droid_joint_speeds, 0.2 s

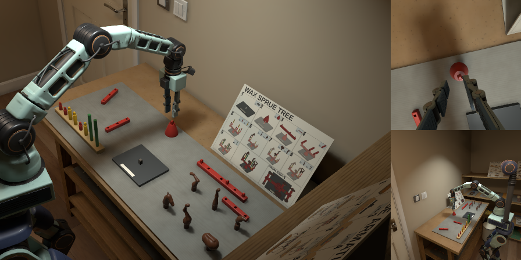R joints -16 53 -6 64 5 63 -2, 651 136 128, 1 0 -100, 21 -98 1, 32. Torso joints 370. Base. Camera -69 -1048 1164, 45 63 -63, 85 -53 8

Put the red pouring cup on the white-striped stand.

[0.07, 0.07, 0.06, 0.05, -0.04, -0.12, -0.26, 0.77, 0.000, 0.000, 0.000, 0.00]
